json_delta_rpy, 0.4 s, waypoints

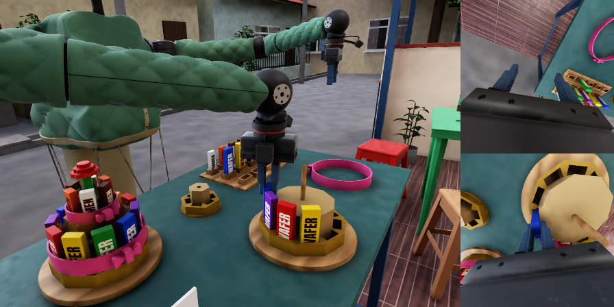R 795 -124 107, 0 0 -100, 96 26 0, 15. L 716 540 268, 0 0 -100, 12 -99 0, 74. Base. Camera 1057 -617 391, -56 76 -34, 81 58 -4

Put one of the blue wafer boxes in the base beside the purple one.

{"right": {"position": {"x": 0.2, "y": 0.5, "z": -0.4}, "rotation": {"roll": -0.2, "pitch": 0.1, "yaw": 0.0}, "grip": 0.24}, "left": {"position": {"x": 0.0, "y": 0.1, "z": -0.1}}}
